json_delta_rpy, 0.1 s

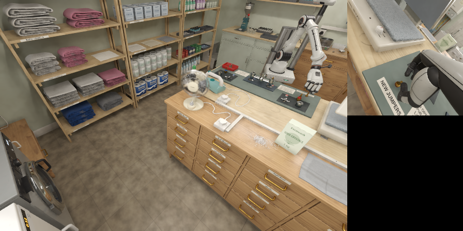R 600 207 916, 0 0 -100, 99 16 0, 11, tips 24 43 154, 25 90 156, 9 61 105, -14 57 94, -30 56 84. Base. Camera 2167 -426 1662, -69 -29 -66, -40 91 2

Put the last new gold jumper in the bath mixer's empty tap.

{"arm": {"position": {"x": -0.3, "y": -0.3, "z": -6.6}, "grip": 0.06, "thumb": {"thumb_x": 0.0, "thumb_y": 3.9, "thumb_z": 0.0}, "index": {"index_x": 0.6, "index_y": -3.7, "index_z": 0.2}}}
